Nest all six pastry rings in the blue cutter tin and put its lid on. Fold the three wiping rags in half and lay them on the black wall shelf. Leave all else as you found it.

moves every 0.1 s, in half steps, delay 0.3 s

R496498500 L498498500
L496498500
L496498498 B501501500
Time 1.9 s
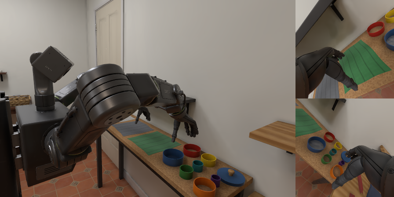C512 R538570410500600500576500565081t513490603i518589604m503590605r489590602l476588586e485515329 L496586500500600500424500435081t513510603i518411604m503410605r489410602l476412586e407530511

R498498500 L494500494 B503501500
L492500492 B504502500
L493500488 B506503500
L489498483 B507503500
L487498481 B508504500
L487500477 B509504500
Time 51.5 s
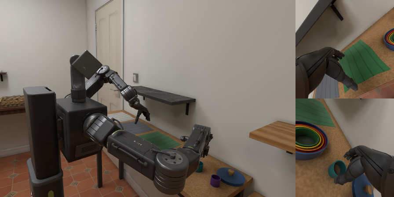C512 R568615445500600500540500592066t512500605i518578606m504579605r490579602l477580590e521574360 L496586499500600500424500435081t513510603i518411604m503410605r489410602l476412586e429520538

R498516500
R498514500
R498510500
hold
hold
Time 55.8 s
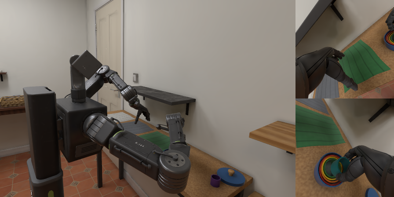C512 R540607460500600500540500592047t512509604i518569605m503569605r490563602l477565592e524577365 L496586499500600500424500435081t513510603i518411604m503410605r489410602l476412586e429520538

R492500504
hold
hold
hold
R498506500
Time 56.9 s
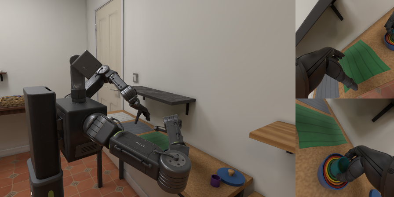C512 R538611461500600500540500592047t512509604i518569605m503569605r490563602l477565592e524578366 L496586499500600500424500435081t513510603i518411604m503410605r489410602l476412586e429520538

R498516500
hold
R496504500
hold
hold
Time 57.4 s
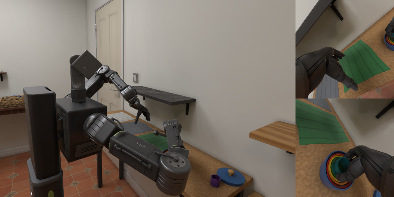C512 R538615461500600500540500592047t512509604i518569605m503569605r490563602l477565592e523579365 L496586499500600500424500435081t513510603i518411604m503410605r489410602l476412586e429520538

hold
Rt501506500i499497500
Rt500502500i500499500m500499500
Rt500499500i500501500m500501500r500501500l500501500
Rt500499500i500501500m500502500r500502500l500502500
Rt500498500i500502500m500503500r500503500l500503500
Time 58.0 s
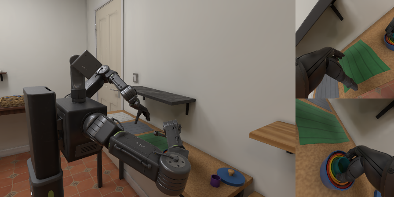C512 R538615461500600500540500592047t513509604i517569605m503569605r490563602l477565592e523579365 L496586499500600500424500435081t513510603i518411604m503410605r489410602l476412586e429520538

Rt500498500i500503500m500503500r500503500l500503500
Rt500495500i500505500m500506500r500507500l500507500
Rt500495500m500507501r500509500l501507500
Rt500497500r500508500
Ri500502500m500504501l501502499
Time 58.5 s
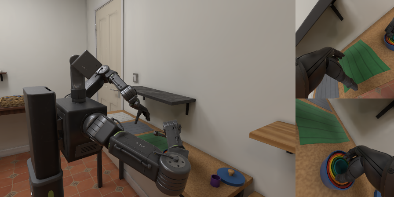C512 R538616461500600500540500592053t512506604i518572605m503571605r490567602l476570592e523579365 L496586499500600500424500435081t513510603i518411604m503410605r489410602l476412586e429520538

Rt500501500l500502499
Rm501502500
hold
hold
Rm500501500
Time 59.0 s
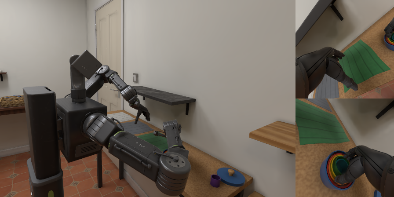C512 R538615461500600500540500592060t512503604i518575605m503577605r490575602l478574592e523579365 L496586499500600500424500435081t513510603i518411604m503410605r489410602l476412586e429520538

hold
R498494502t500502500i500499500r500498500l499501500
R498484502t501507500i500497500m500499500
R500474498t501510500i500495500m500498500
R504466494i500495500m500497500
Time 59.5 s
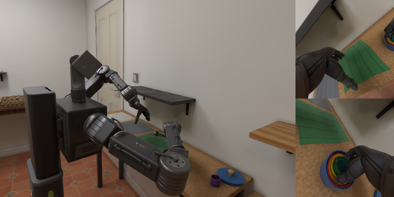C512 R538616461500600500540500592060t512503604i518575605m504577605r490575602l478574592e523579365 L496586499500600500424500435081t513510603i518411604m503410605r489410602l476412586e429520538

R515468481t500497500i500501500m500497500l500501500
R532476466i500502500
R549486450
R561494439
R566498433
